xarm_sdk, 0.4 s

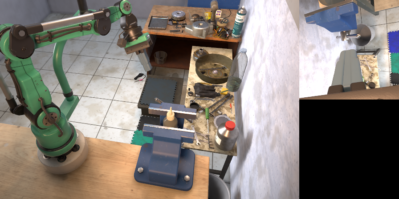R 228 225 205, 41 -27 -87, -91 -5 -42, 0. Camera 367 -325 654, -17 67 -72, 98 20 -4
arm.set_servo_cartesian([228.2, 225.3, 205.3, -154.5, -15.4, -94.2])
arm.set_gripper_position(0)

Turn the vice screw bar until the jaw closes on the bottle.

arm.set_servo_cartesian([271.7, 237.0, 167.3, -145.0, 6.2, -138.3])
